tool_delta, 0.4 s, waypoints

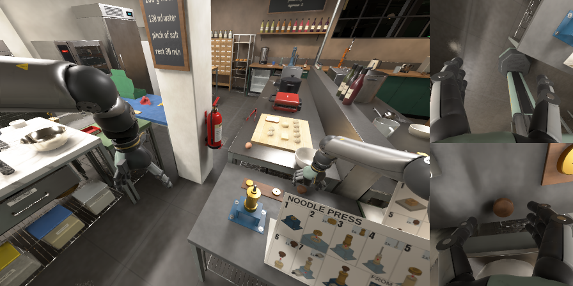R 492 639 491, 7 99 13, -88 0 47, 92, tips 0 -55 145, 23 53 147, 0 54 147, -23 54 147. L -221 371 292, 0 100 0, 100 0 -8, 126, tips 0 76 145, 23 -74 147, 0 -74 147, -23 -74 147. Base. Camera 715, 0 59 81, 100 0 0

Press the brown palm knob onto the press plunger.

R500503510500500500492t500505500i500496500m500496500r500495500 L500500500500500500500 B500500500
